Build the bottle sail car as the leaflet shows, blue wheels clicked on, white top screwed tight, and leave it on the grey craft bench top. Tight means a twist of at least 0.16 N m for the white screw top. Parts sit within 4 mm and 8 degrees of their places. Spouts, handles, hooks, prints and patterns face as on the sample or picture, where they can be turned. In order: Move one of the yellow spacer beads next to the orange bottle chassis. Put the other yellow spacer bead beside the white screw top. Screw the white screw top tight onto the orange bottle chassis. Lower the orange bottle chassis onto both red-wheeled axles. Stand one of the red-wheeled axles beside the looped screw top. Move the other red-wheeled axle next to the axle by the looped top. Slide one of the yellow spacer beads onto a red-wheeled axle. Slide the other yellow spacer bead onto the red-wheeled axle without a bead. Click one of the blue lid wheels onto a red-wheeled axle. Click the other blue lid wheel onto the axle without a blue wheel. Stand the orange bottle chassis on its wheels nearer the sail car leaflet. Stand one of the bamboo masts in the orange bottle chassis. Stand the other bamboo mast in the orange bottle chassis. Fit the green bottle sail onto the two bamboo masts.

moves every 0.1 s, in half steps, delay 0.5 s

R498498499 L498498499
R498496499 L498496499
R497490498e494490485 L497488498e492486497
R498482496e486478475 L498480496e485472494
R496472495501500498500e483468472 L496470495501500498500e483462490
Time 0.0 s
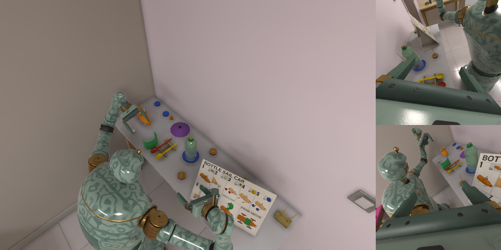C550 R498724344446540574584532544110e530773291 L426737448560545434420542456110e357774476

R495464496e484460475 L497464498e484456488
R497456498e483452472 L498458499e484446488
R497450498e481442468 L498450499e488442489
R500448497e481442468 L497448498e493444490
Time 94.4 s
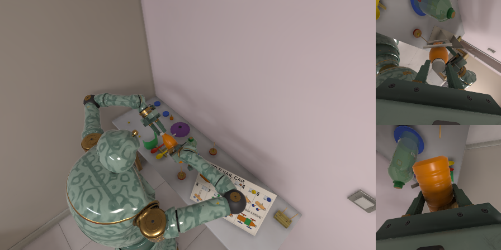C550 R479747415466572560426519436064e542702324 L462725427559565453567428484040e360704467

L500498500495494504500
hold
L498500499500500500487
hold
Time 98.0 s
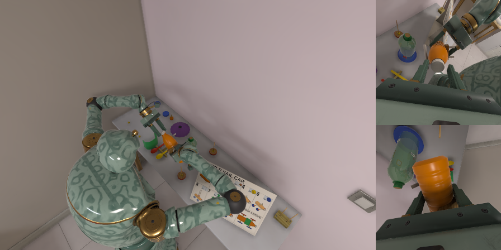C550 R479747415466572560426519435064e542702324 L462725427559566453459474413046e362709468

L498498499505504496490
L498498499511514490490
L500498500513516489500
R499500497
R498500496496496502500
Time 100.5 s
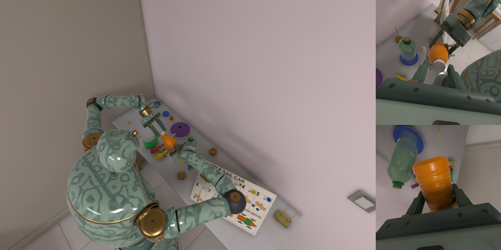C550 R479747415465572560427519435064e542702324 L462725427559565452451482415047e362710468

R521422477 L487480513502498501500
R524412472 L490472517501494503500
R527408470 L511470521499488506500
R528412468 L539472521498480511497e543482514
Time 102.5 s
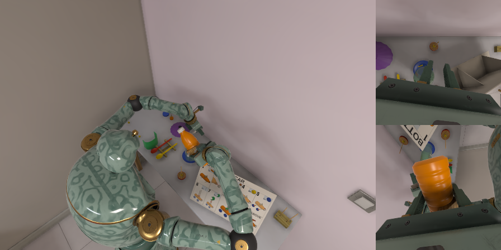C550 R506704385466572560426519435064e540689285 L519743442544590507545485412028e424699461

L523546509
L511528504
L503514502
hold
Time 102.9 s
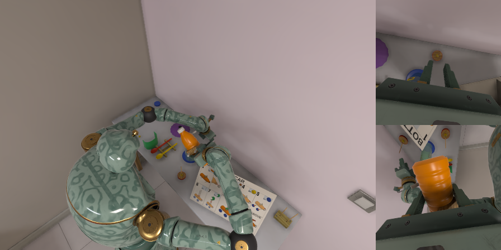C550 R506704385466572561426519436064e540689285 L534762445533591524564497423028e443706445

hold
hold
L501508498
L505518499
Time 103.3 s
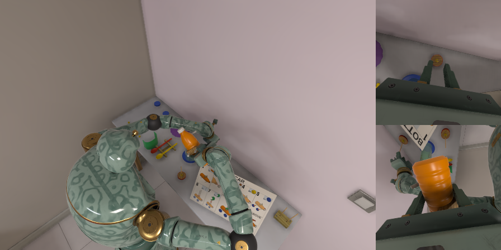C550 R506704385466572561426519436064e540689285 L538770446531591528568500426028e450712436

L509530501500498500500
L512538507
L513538510
L511534509
L508522507
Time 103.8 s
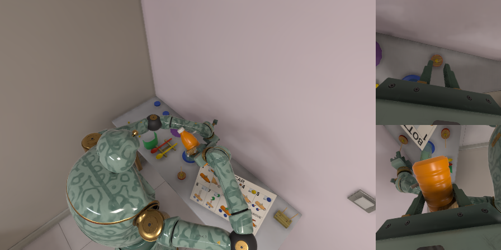C550 R506704385466572561426519436064e540689285 L539771446531591528567500426028e450713436

L502512504
L502504501
hold
hold
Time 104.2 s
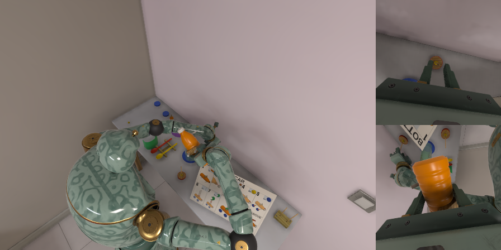C550 R506704385466572561426519436064e540689285 L541779448531591529568500427028e453718430

L498500499501500498473
hold
L499498502500500500500
L500498500
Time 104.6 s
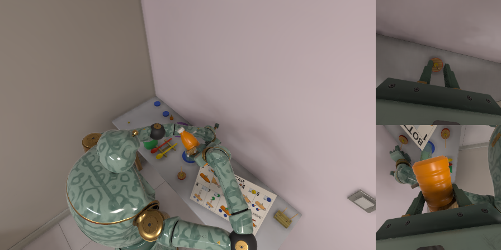C550 R506704385466572561426519436064e540689285 L542782449531591529568500427028e455720426

hold
hold
hold
L498490499
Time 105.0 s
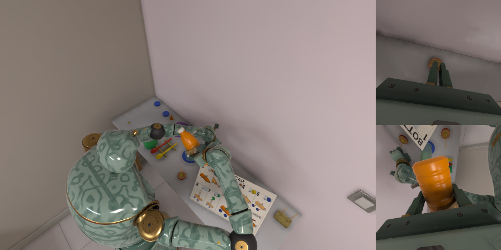C550 R506704385466572561426519436064e540689285 L542783449531590529568500427003e454720426

L498480499
L496466502
L491452507e490468532
L475442518500496500500
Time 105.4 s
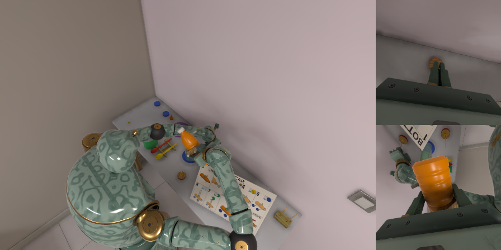C550 R506704385466572561426519436064e540689285 L543782449531591529568500427003e454720426

R500498500 L456436530500492500500
L435436547499490502500
L417440560499488502500
L407450570499486502500e420460583
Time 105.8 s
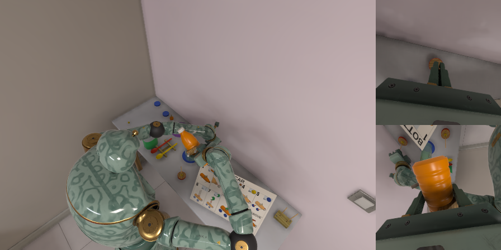C550 R506704385466572561426519436064e540689285 L542777449531590529568500427003e454718428

L398458577499484502500e413462576
L394468576499482502500
L393476578500482500500
L393486578499482502500
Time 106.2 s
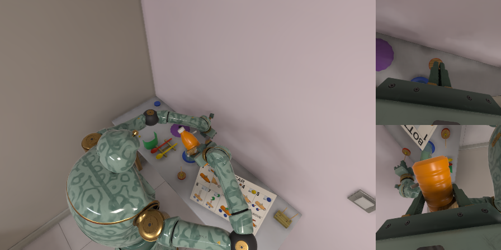C550 R507704385466572561426519436064e540689285 L532764456530590531572500431003e446709442

L392494580499482502500
L389500580499482502500
L389506580500482500500e402498528
L393512578500482500500
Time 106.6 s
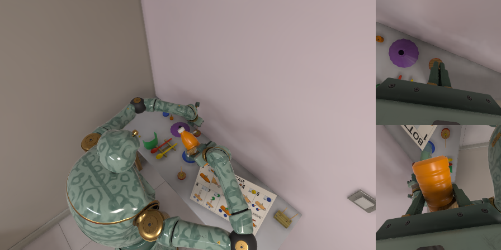C550 R507704385466572561426519436064e540689285 L511756472526590534580500440003e427702459

L396520577500484500500
L395530575501484503500
L399538572501484503500
L406548567500484500500
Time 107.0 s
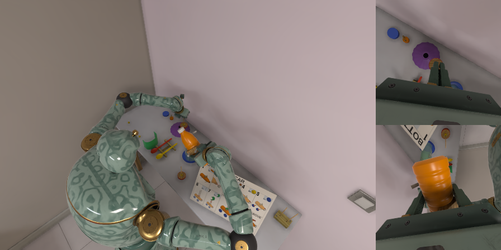C550 R507704385466572561426519436064e540689285 L488755489522591537587500450003e407701468

L416556559500486500500
L437556544502490501500
L456550530502494501500
L476538516
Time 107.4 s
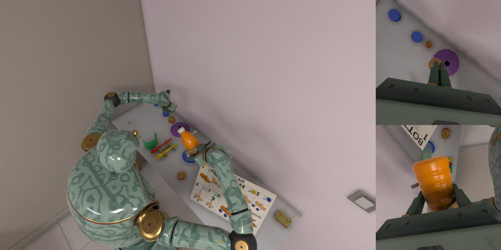C550 R506704385466572561426519436064e540689285 L466761505517591539592500461003e388703471

L491524507500498500500
L497512501
hold
hold
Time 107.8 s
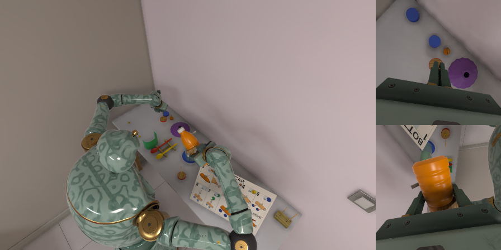C550 R506704385466572561426519436064e540689285 L450772516513591540595500469003e377708471

hold
L500504500
L500510500
L501516498e503500499
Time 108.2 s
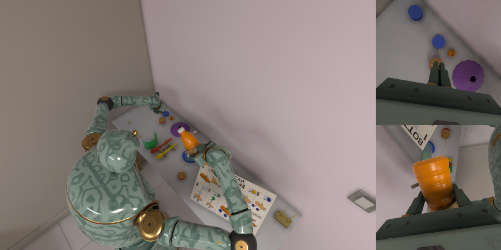C550 R507704385466572561426519436064e540689285 L448777518512591541596500470003e376711471

L499518497501500498500e500500500
L500516500
L498512499
L500508500
hold
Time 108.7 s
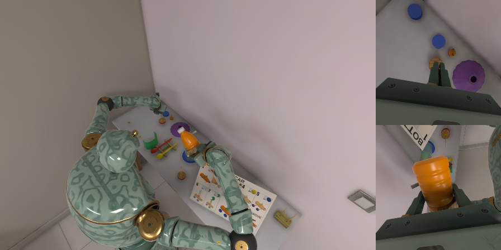C550 R507704385466572561426519436064e540689285 L448779518512591540596500470003e376711471

hold
hold
L498500499500500500523
hold
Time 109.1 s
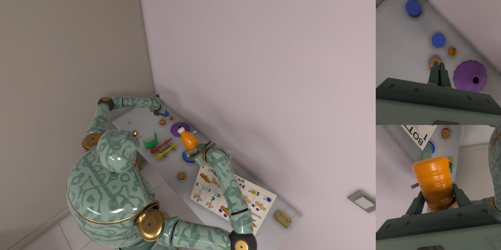C550 R507704385466572561426519436064e540689285 L448782518513590541595500470003e376712471

hold
hold
hold
L500498500
L499494497
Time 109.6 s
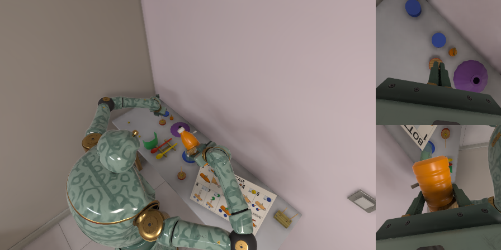C550 R507704385466572561426519436064e540689285 L448783518513590541595500470012e376712471

L499488495
L497478489
L496464484
L496454472500504500500
L499450460499506502500
L508456440498514503500
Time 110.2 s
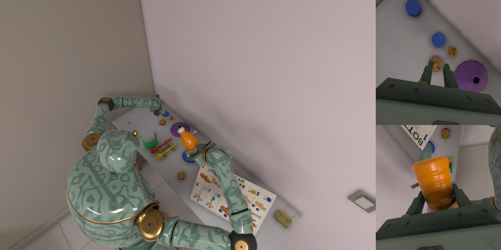C550 R507704385466572561426519436064e540689285 L448782517513590541595500470026e376712471

L518464420498522503500
L527470400498530503500
L533478387497536505500
L537484380497540505500e517486503
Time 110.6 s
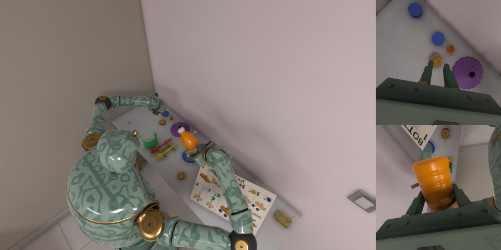C550 R507704385466572561426519436064e540689285 L448774513514590541595500469026e373709471

L540488375497542505500
L541490373498540503500
L541492373496540502500
L540494375497542501500
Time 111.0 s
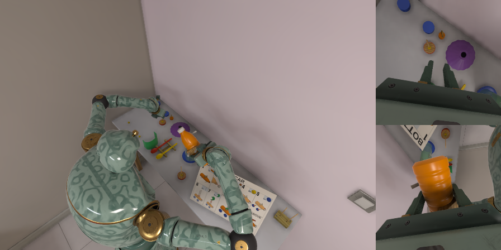C550 R506704385466572561426519436064e540689285 L452767495518591537588502453026e370707470

L538496374497542501500
L539496372497542501500
L539498372497540498500
L539500372498540496500
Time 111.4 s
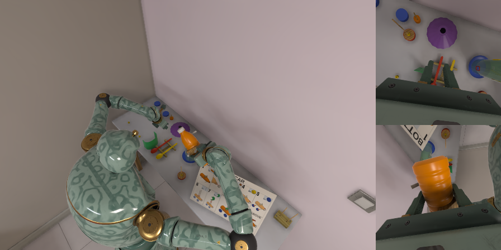C550 R507704385466572561426519436064e540689285 L460764469525592530571504429026e376704471

L538502374498540496500e588500485
L538506378498540496500
L538510385497538493500
L535518402496530495500
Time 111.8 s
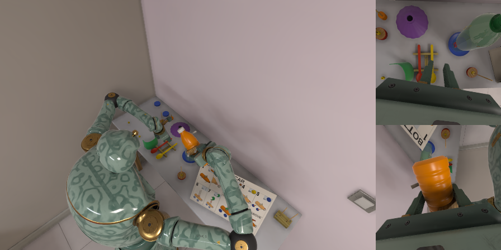C550 R506704385466572561426519436064e540689285 L467763446531592522550504413026e389704471

L529524429498522496500
L523526458499514497500
L514522480
L509514493498502499500
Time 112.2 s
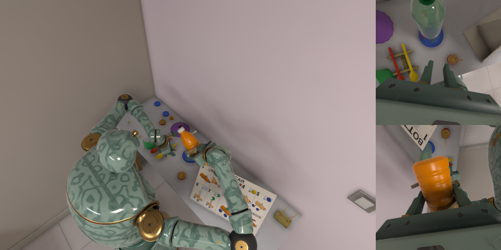C550 R507704385466572561426519436064e540689285 L475764420538592511523502403026e407704468

hold
hold
hold
L502508497
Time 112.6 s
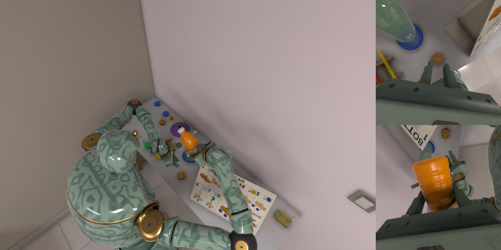C550 R507704385466572561426519436064e540689285 L482769404542591503505501400026e420709463

L506518494
L513530494
L518538497501500498500
L517540499
L514534499
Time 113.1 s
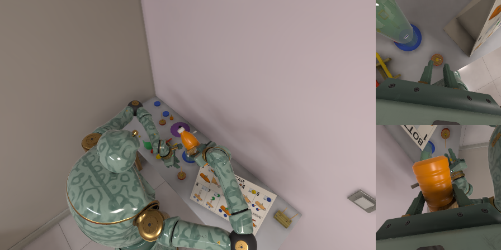C550 R507704385466572561426519436064e540689285 L483771403542591502505500400026e421711463

L512524500
L507514500
hold
hold
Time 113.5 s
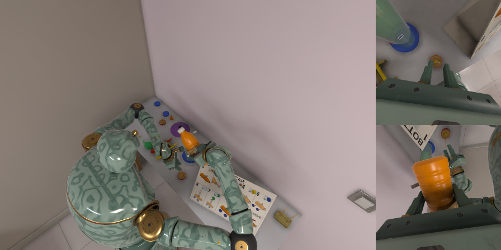C550 R507704385466572561426519436064e540689285 L485777402542591502505500400026e423716461

L498500499500500500474
hold
hold
hold
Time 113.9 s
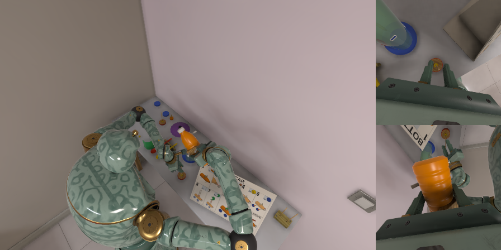C550 R507704385466572561426519436064e540689285 L488782402543590502505500400026e424720460

hold
hold
L500490500
L500482500
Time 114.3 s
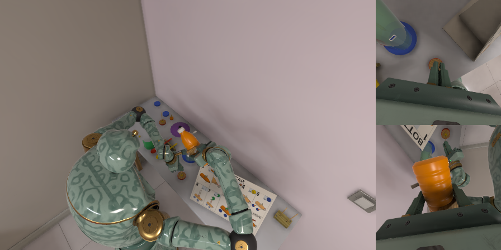C550 R507704385466572561426519436064e540689285 L488783402543590502505500400003e424720459

L498468503500498500500
L496456507
L492446525502494501500
L485442545505488503500
L475444569507480504500
L469448591510474503500
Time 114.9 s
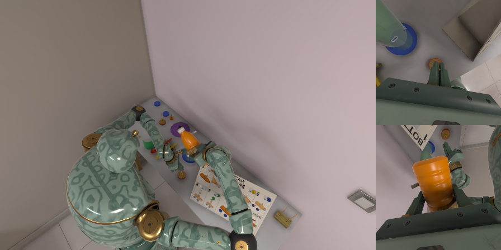C550 R507704385466572561426519436064e540689285 L488780402543590502505500400003e424719460

L462454606511472504500
L457458612510468506500
L450466615509466505500
L447472615508466502500
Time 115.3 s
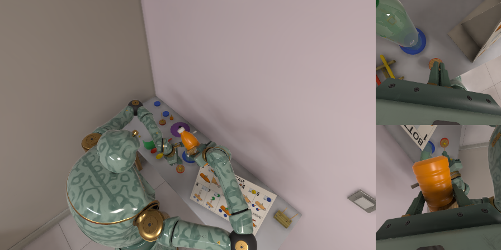C550 R507704385466572561426519436064e540689285 L486769409541591507511502401003e421710462

L443478615508464502500
L438482615506464501500
L436488611504464500500
L432492611504462498500
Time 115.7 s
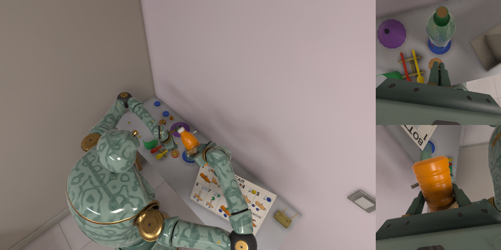C550 R507704385466572561426519436064e540689285 L478759431536591521532509406003e408700468

L429498607504462498500
L427504603501462498500
L424514599498462496500
L422522595497464493500
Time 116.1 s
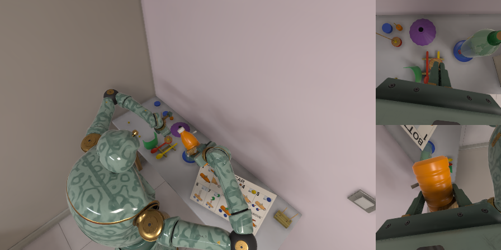C550 R507704385466572561426519436064e540689285 L466755455528590533554513417003e389697471

L421532590498464492500
L423540582498464492500
L430550575495466492500
L439558564495472492500
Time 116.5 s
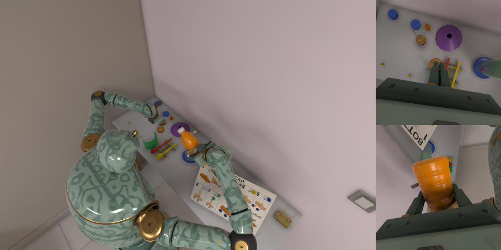C550 R507704385466572561426519436064e540689285 L451755477520590540575512435003e371699470

L452558546497480493500
L465552531499486495500
L482538515499492497500
L492524505
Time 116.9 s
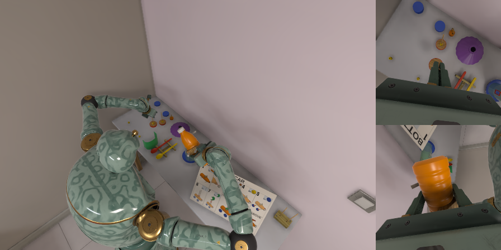C550 R506704385466572561426519436064e540689285 L435763496515590542590505457003e357704466

L500512500
hold
hold
hold
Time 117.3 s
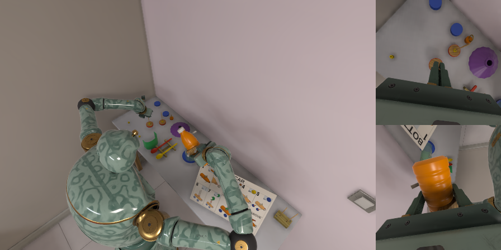C550 R506704385466572561426519436064e540689285 L426773505513590541595501469003e351708464

L500504500
L500510500
L501518498498500499500
L501520498
L501518498
